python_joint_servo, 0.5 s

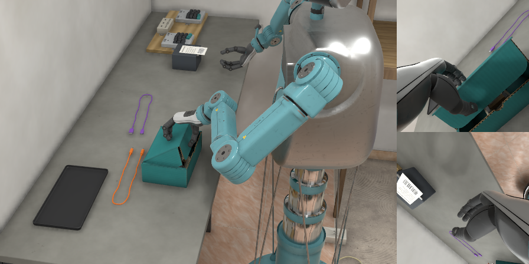R joints 49 94 -114 79 -120 -37 28, 323 -637 942, 100 9 0, 0 0 -100, 26, tips 15 26 124, 21 67 125, 4 67 125. L joints 48 22 -81 113 0 -81 73, 432 6 949, 22 -5 -97, -95 22 -23, 57, tips 15 -10 124, 21 -82 125, 4 -81 125. Torso joints 405. Base. Camera 235 1611 2026, 7 -84 -54, -100 -9 1
right.servo_j([0.849, 1.644, -1.990, 1.387, -2.092, -0.641, 0.486])
right.gripper.move(0.026)
right.move_thumb(0.015, 0.026, 0.124)
right.move_index(0.021, 0.067, 0.125)
right.move_middle(0.004, 0.067, 0.125)
left.servo_j([0.840, 0.389, -1.413, 1.980, 0.003, -1.416, 1.274])
left.gripper.move(0.057)
left.move_thumb(0.015, -0.010, 0.124)
left.move_index(0.021, -0.082, 0.125)
left.move_middle(0.004, -0.081, 0.125)
torso.move(0.405)
base.move(0.000, 0.000, 0.000)

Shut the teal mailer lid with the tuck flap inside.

right.servo_j([0.849, 1.644, -1.990, 1.386, -2.092, -0.641, 0.488])
left.servo_j([0.811, 0.417, -1.447, 1.988, -0.117, -1.342, 1.301])
left.gripper.move(0.037)
left.move_thumb(0.016, -0.018, 0.124)
left.move_index(0.021, -0.077, 0.125)
left.move_middle(0.004, -0.079, 0.125)
